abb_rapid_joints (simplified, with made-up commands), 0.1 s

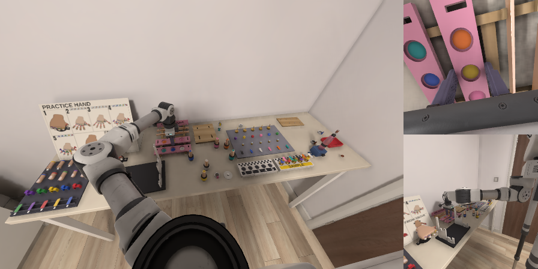R joints -46 90 100 81 89 80 57, 828 62 24, 0 0 -100, 100 -3 0, 46. Torso joints 632. Base. Head -10 45. Camera 250 -14 627, 70 -12 -71, -17 -98 0
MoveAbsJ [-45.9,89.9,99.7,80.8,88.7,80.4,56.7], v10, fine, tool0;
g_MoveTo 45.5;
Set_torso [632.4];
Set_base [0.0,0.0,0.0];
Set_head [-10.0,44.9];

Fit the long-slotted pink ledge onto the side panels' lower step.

MoveAbsJ [-46.4,91.4,98.7,81.6,87.5,81.6,56.5], v60, fine, tool0;
g_MoveTo 35.5;
Set_base [0.1,-0.2,0.0];
